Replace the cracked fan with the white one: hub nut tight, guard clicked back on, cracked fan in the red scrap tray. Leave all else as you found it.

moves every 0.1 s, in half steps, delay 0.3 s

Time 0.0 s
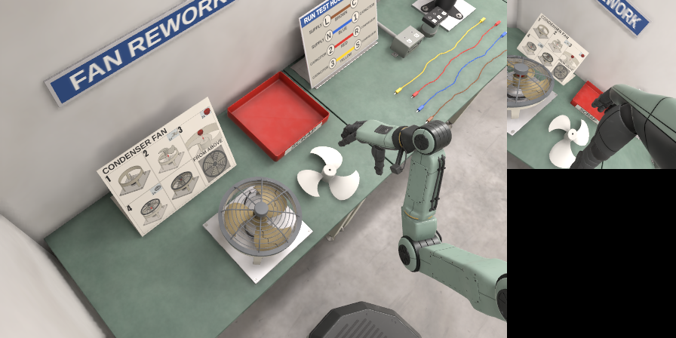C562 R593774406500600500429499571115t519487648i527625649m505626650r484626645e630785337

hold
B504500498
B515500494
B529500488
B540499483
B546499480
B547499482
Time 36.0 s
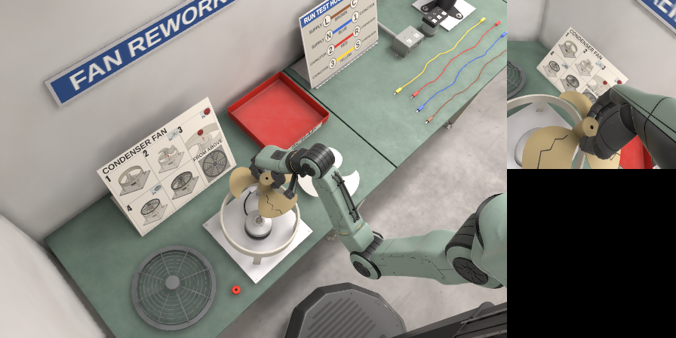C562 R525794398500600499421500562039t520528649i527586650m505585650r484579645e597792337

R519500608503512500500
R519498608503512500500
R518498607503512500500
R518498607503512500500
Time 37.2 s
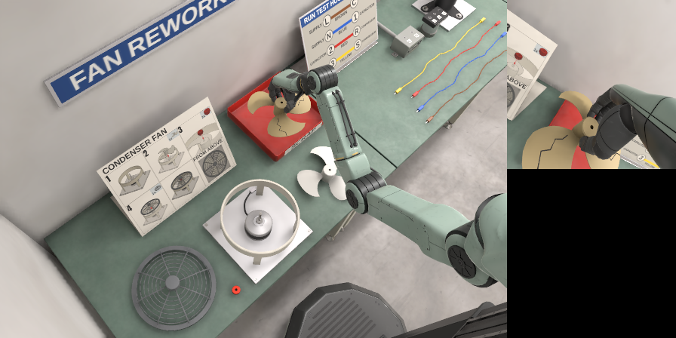C562 R538795467500600498441501581039t520528649i527586650m505585650r484579646e593770376

R503600527506514500500
R500606508504514499500
R497606500503512500500
R497592497503510500500
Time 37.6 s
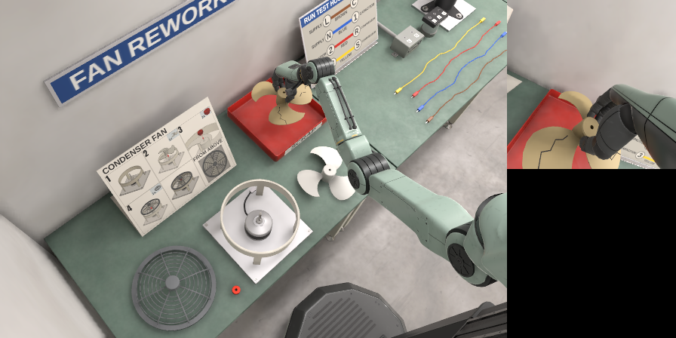C562 R541808487500600498449501586039t520528649i527586650m505585650r484579646e593761385

R497568497503506500500
R497544500503504500500
R497530497
R499520496
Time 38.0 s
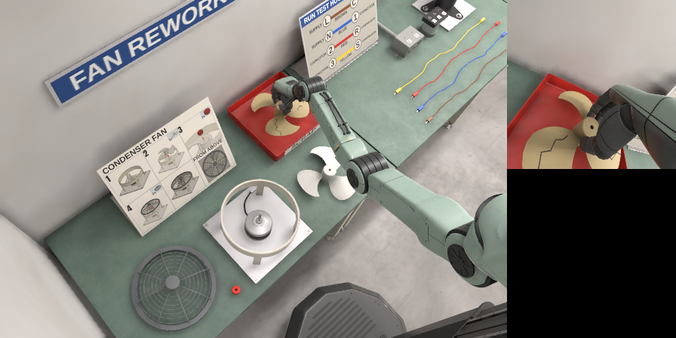C562 R542831488500600499458501591039t520528649i527586650m505585650r484579646e591760385

hold
hold
R500502500
hold
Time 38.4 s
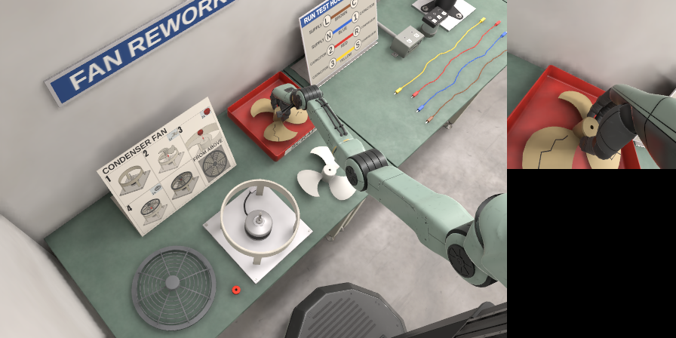C562 R542838488500600500459500591039t520528649i527586650m505585650r484579646e590759386

hold
Rt501517496i500489498m500494498
Rt500502500i500499500m500499500
Rt500499500i500501500m500501500r500501500
hold
Rt500500499i500501500m500501500r500502500
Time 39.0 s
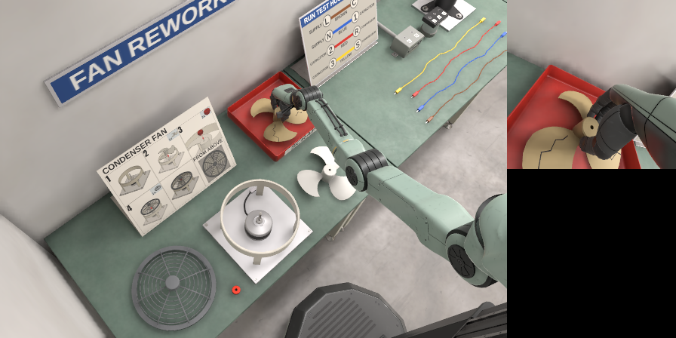C562 R542838488500600500459500591039t520528649i527586650m505585650r484579646e590759386

Ri500501500m500501500r500502500
Rt500496500i500504500m500505500r500505500
Rt500491500i499508499m500509499r500511500
Rt500489501i499510500m500510500r500514500
Rt500493500i500505500m500506500r500511500
Rm500502500r500506500
